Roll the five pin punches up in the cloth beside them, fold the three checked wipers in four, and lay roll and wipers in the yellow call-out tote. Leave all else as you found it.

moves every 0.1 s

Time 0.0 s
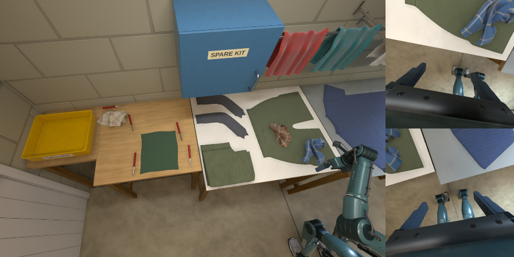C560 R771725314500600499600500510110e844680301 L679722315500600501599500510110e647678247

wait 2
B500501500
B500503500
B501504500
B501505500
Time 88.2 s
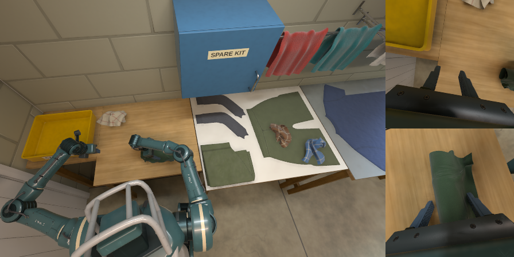C560 R449770353547588504509500400080e490702325 L360742343498597526600500509045e326699263

hold
R500500500500500500497
hold
R500500500500500500497
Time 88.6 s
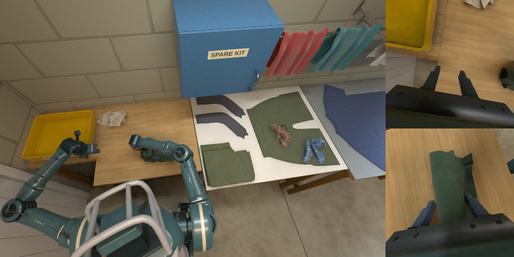C560 R449770353547588504509500400074e490702325 L360742343498597526600500509045e326699263

hold
R500500500500500500497
hold
R500500500500500500497
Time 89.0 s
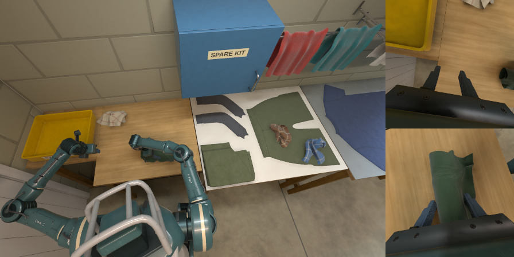C560 R449770353547588504509500400068e490702325 L360742343498597526600500509045e326699263

hold
R500500500500500500497
hold
hold
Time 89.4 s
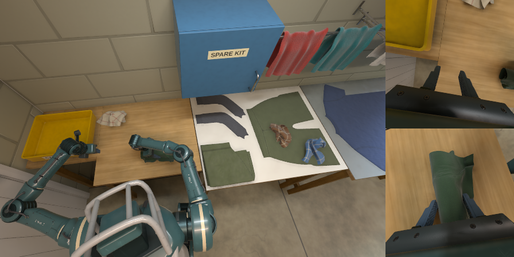C560 R449770354547588504509500400062e490702325 L360742343498597526600500509045e326699263

hold
R500500500500500501497
hold
R500500500501500500497
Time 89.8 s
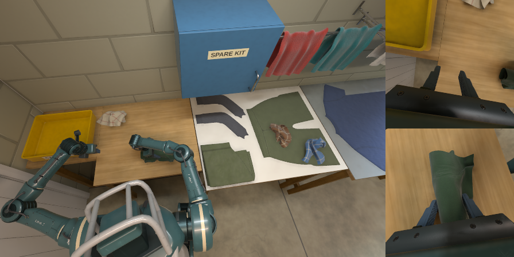C560 R449770353547588504509500400059e491702325 L360742343498597526600500509045e326699263

hold
R500500500500500500497
hold
R500500500500500500497
hold
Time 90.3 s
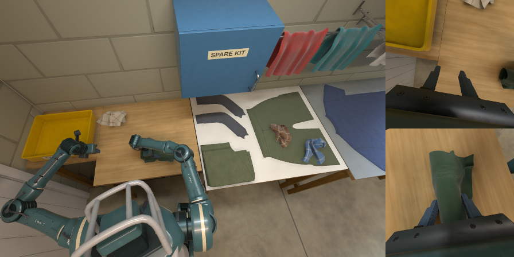C560 R449770353547588505509500400056e491701325 L360742343498597526600500509045e326699263

hold
hold
R500498500
R500496500
R500495501
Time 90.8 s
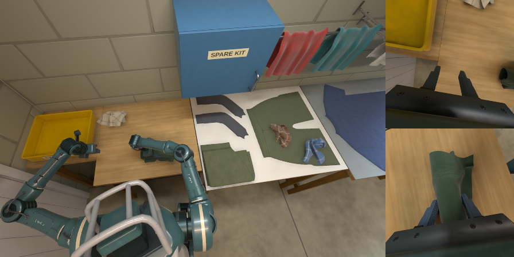C560 R449770353547588505510500400056e491701325 L360742343498597526600500509045e326699263

R500493500
R500488500
R499485500
R500485500500500500497
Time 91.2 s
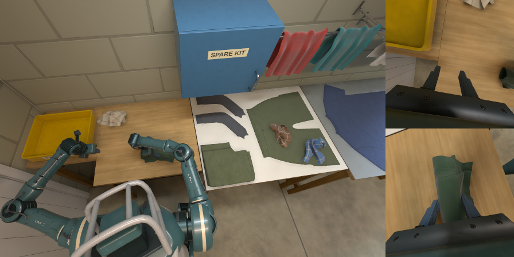C560 R449765354547588505509500400053e491699325 L360742343498597526600500509045e326699263

R500485500 L500500500
R500484500500500500497
R500488500
R500495500500500500497
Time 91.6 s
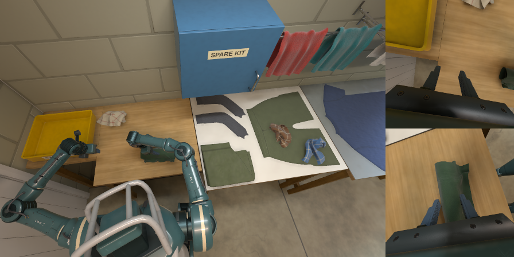C560 R449759354547588505510500400048e492695325 L360742343498597526600500509045e326699263

hold
R500500500500500500497
hold
R500500500500500500497
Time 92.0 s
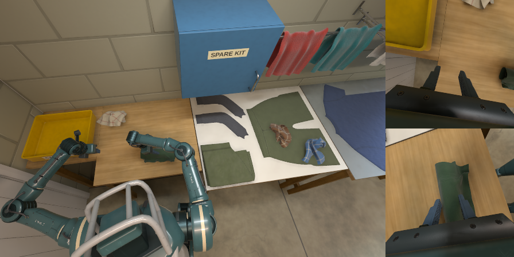C560 R449759354547588505510500400042e492695325 L360742343498597526600500509045e326699263

hold
R500500500500500500497
hold
R500500500500500500497
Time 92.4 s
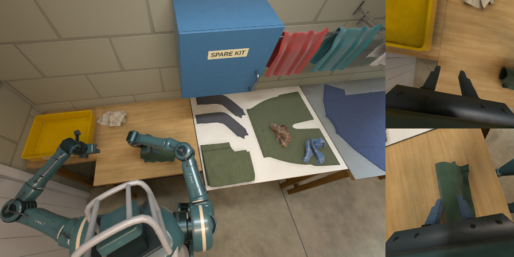C560 R449759354547588505510500400036e492695325 L360742343498597526600500509045e326699263

hold
R500500500500500500497
hold
R500500500500500500497
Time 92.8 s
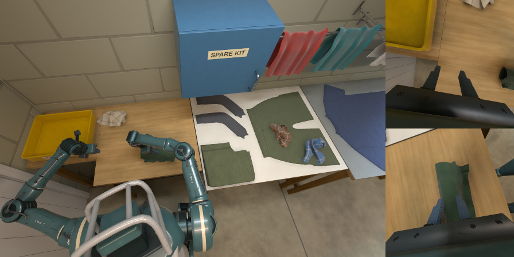C560 R449759354547588505510500400030e492695325 L360742343498597526600500509045e326699263

hold
R500500500500500500497
hold
R500500500500500500531
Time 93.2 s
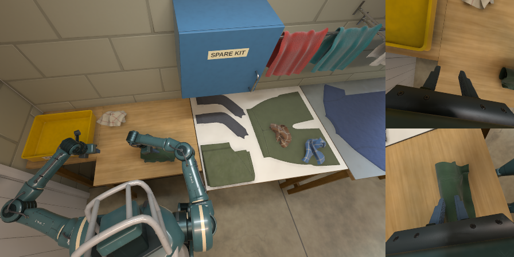C560 R449759354547588505510500400024e492695325 L360742343498597526600500509045e326699263

R500502500499500505500
R500504500499500511536
R500504500499500515500
R499504500498500516528
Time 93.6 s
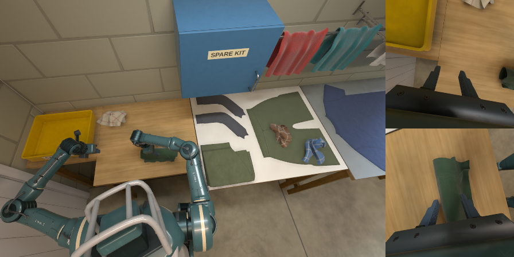C560 R449760353537593504510501400051e500695327 L360742343498597526600500509045e326699263

R499504500498500516500
R500504500498500516519
R500503499498500516500
R499503499498500516500
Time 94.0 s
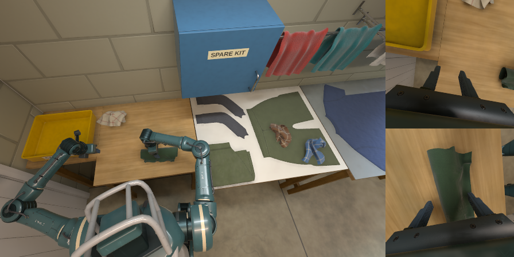C560 R448762353510599501510500400084e513697328 L360742343498597526600500509045e326699263

R499507500498500511500
R500513500
R500517500500500501500
R500517500
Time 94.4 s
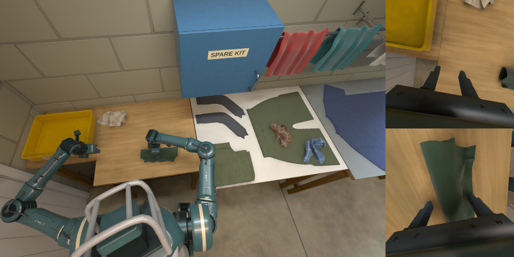C560 R448766353500600500510500400084e518701328 L360742343498597526600500509045e326699263

R500513500
R499508500
R500506500
R500505500
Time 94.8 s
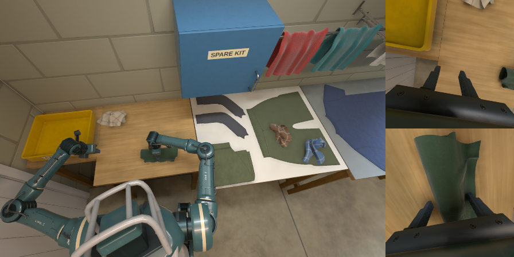C560 R448771353500600500509500400084e518704328 L360742343498597526600500509045e326699263

hold
R500501500
R500500500500500500492
hold
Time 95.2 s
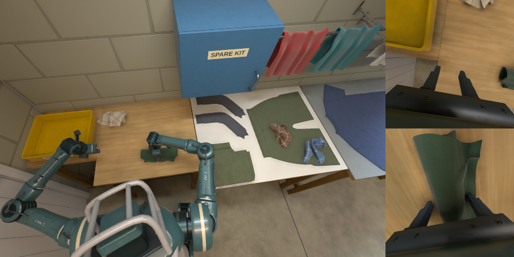C560 R448772353500600500509500400078e518704328 L360742343498597526600500509045e326699263

R500500500500500500490
hold
R500500500500500500490
R500500500500500500490
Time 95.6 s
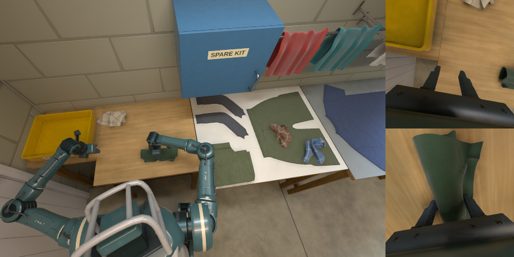C560 R448772353500600500509500400060e518704328 L360742343498597526600500509045e326699263

R500500501500500500493
hold
hold
R500500500500500500493
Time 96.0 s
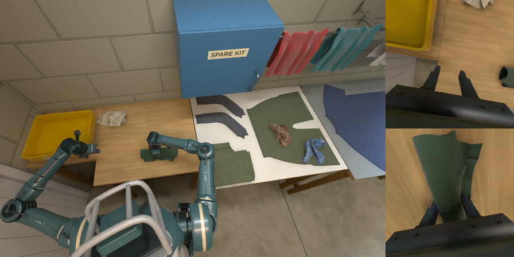C560 R448772353500600500509500400053e518704328 L360742343498597526600500509045e326699263

hold
hold
hold
R500500500500500500493
